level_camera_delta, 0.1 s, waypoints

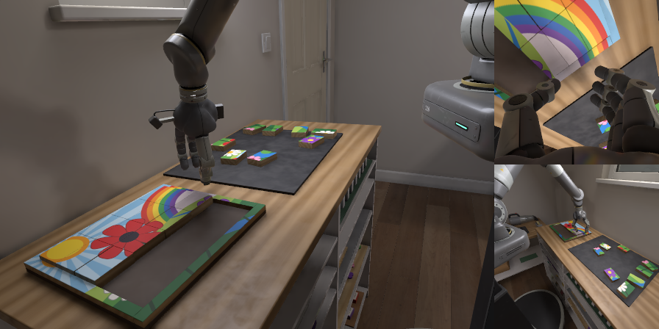R -138 297 773, -7 98 16, -37 -17 91, 59, tips 0 -42 176, 30 40 178, 0 40 178, -30 40 178. Base. Camera 385, -3 36 93, 100 8 0

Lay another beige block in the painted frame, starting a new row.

R523500587494596500501t500500500i500501500m500500500r500500500 B500500499
